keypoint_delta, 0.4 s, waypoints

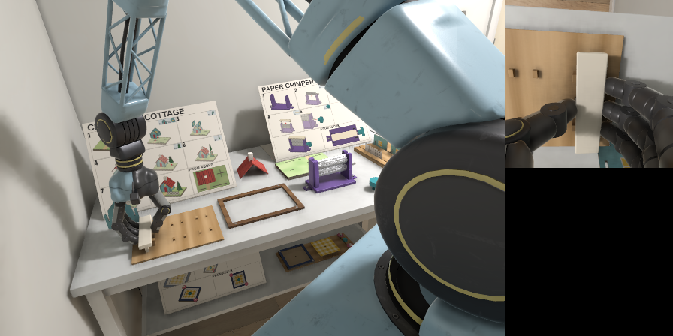R -330 472 661, -5 100 -2, -95 -6 -30, 26, tips 0 -25 175, 30 24 178, 0 24 178, -30 24 178. Camera 513, -4 44 90, 100 10 0

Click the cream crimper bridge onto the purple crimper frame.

R507462503487500495515502506t500531486i500482493m500481493r500480493
